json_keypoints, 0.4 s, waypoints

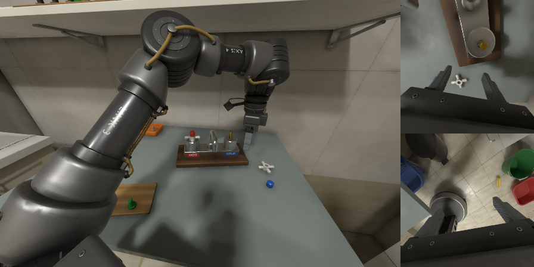R 399 -377 118, 0 0 -100, 0 -100 0, 110. L 579 109 96, 0 -1 -100, 99 14 0, 68. Base. Head 31 29. Camera 128 46 367, 75 45 -49, 51 -86 0
{"right": {"points": [399.3, -376.7, 237.8, 399.3, -311.7, 117.9, 399.2, -441.7, 117.8]}, "left": {"points": [579.0, 109.9, 216.2, 622.4, 114.8, 96.2, 535.4, 102.6, 96.3]}, "base": [0.0, 0.0, 0.000], "head": [0.537, 0.514]}

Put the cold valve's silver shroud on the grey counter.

{"right": {"points": [399.5, -376.7, 237.9, 399.6, -311.7, 117.9, 399.5, -441.7, 118.0]}, "left": {"points": [578.5, 176.1, 244.0, 618.6, 192.4, 123.8, 537.9, 157.8, 124.2]}, "base": [-0.1, 0.0, 0.000], "head": [0.535, 0.515]}
